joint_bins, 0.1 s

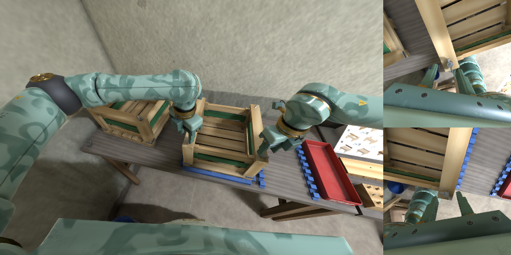R joints 99 61 -103 129 -124 98 22, 356 -249 1041, 0 0 -100, 27 -96 0, 44. L joints 89 20 -90 105 120 -109 -103, 403 39 1043, 0 0 -100, -68 -73 0, 46. Torso joints 403. Base. Camera 121 4 1435, 64 3 -77, 5 -100 0

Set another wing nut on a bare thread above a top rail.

128 131 131 125 129 132 142 102 132 135 126 131 129 131 145 115 128 128 128 128
